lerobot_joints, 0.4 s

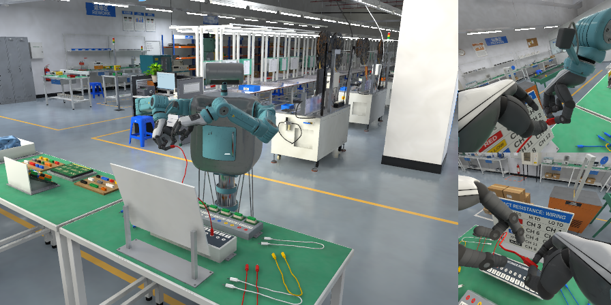R joints 101 22 -82 74 83 -70 85, 600 -29 399, -11 58 -81, 91 -26 -31, 0, tips 18 35 107, 19 56 108, 6 45 63. L joints 85 19 -50 69 84 -63 14, 609 9 457, -5 -55 -84, -81 51 -29, 14, tips 15 -26 125, 15 -68 126, 7 -43 74. Torso joints 382. Base. Camera 1931 724 832, -90 -33 -28, -35 94 1
{"right_j1.pos": 101.5, "right_j2.pos": 22.0, "right_j3.pos": -82.2, "right_j4.pos": 74.2, "right_j5.pos": 82.5, "right_j6.pos": -70.0, "right_j7.pos": 85.1, "right_grip.pos": 0, "right_thumb_x.pos": 17.9, "right_thumb_y.pos": 35.1, "right_thumb_z.pos": 106.7, "right_index_x.pos": 18.7, "right_index_y.pos": 56.1, "right_index_z.pos": 107.6, "right_middle_x.pos": 6.3, "right_middle_y.pos": 44.8, "right_middle_z.pos": 62.9, "left_j1.pos": 85.1, "left_j2.pos": 19.1, "left_j3.pos": -49.9, "left_j4.pos": 69.0, "left_j5.pos": 84.2, "left_j6.pos": -62.5, "left_j7.pos": 14.4, "left_grip.pos": 15, "left_thumb_x.pos": 15.1, "left_thumb_y.pos": -26.2, "left_thumb_z.pos": 124.7, "left_index_x.pos": 15.2, "left_index_y.pos": -68.3, "left_index_z.pos": 125.7, "left_middle_x.pos": 6.5, "left_middle_y.pos": -43.0, "left_middle_z.pos": 73.8, "t1.pos": 382.1, "forward.pos": 0.0, "left.pos": 0.0, "turn_left.pos": 0.0}

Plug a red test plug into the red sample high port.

{"right_j1.pos": 101.5, "right_j2.pos": 22.0, "right_j3.pos": -82.2, "right_j4.pos": 74.2, "right_j5.pos": 82.5, "right_j6.pos": -70.1, "right_j7.pos": 85.1, "right_grip.pos": 0, "right_thumb_x.pos": 19.2, "right_thumb_y.pos": 53.1, "right_thumb_z.pos": 95.8, "right_index_x.pos": 23.1, "right_index_y.pos": 38.5, "right_index_z.pos": 94.8, "right_middle_x.pos": 6.3, "right_middle_y.pos": 44.8, "right_middle_z.pos": 62.9, "left_j1.pos": 83.7, "left_j2.pos": 16.4, "left_j3.pos": -49.6, "left_j4.pos": 64.2, "left_j5.pos": 86.5, "left_j6.pos": -63.7, "left_j7.pos": 15.8, "left_grip.pos": 15, "left_thumb_x.pos": 15.2, "left_thumb_y.pos": -26.2, "left_thumb_z.pos": 124.7, "left_index_x.pos": 14.8, "left_index_y.pos": -68.4, "left_index_z.pos": 125.0, "left_middle_x.pos": 6.5, "left_middle_y.pos": -43.1, "left_middle_z.pos": 73.4, "t1.pos": 382.1, "forward.pos": 0.0, "left.pos": 0.2, "turn_left.pos": 0.0}
